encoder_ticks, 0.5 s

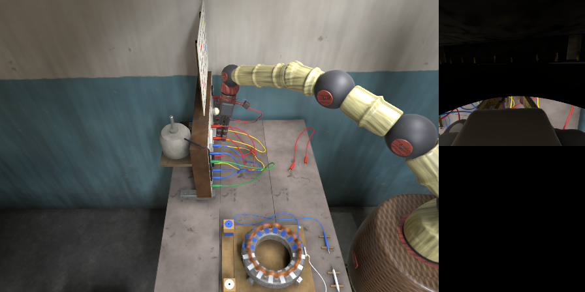R joints 38 58 12 43 17 69 -49, 716 -441 83, 16 22 -96, 10 -97 -21, 9. Torso joints 229. Base. Camera 596 461 984, 10 -68 -73, -99 -11 -3
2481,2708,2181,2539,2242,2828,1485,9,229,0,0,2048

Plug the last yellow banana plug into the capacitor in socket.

2495,2670,2217,2577,2327,2742,1421,0,229,0,0,2048
